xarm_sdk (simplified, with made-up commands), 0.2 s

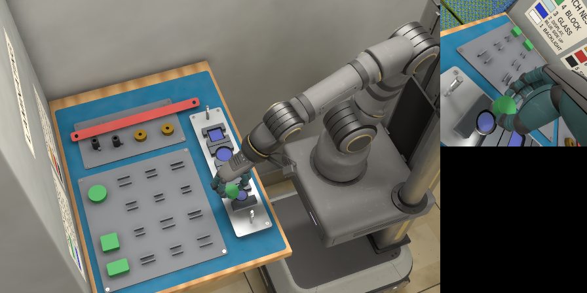R 387 79 879, 1 0 -100, 100 0 1, 25, tips 13 21 104, 20 58 105, 5 58 106. Base. Camera 614 655 1980, -18 -52 -83, -94 33 0
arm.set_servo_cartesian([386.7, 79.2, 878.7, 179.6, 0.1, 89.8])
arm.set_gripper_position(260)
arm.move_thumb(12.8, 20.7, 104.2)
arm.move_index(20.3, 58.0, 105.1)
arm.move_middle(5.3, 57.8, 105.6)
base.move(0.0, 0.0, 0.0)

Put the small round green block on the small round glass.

arm.set_servo_cartesian([364.9, 82.9, 871.0, 180.2, 0.0, 89.9])
arm.set_gripper_position(103)
arm.move_thumb(13.8, 29.6, 102.4)
arm.move_index(19.5, 54.0, 104.3)
arm.move_middle(5.2, 52.1, 104.0)
base.move(0.1, -0.2, 0.0)
